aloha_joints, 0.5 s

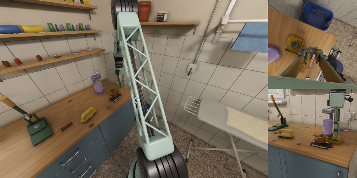R joints 34 41 92 0 46 -139, 725 -466 122, 1 -1 -100, -97 -26 -1, 23. Torso joints 147. Base. Camera 35 142 713, 51 -63 -58, -78 -63 0
[0.590, 0.722, 1.614, 0.000, 0.796, -2.421, 0.13, 0.147, 0.000, 0.000, 0.000]

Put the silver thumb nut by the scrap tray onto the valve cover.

[0.531, 0.687, 1.681, -0.001, 0.772, -2.901, 0.00, 0.147, 0.000, 0.000, 0.000]
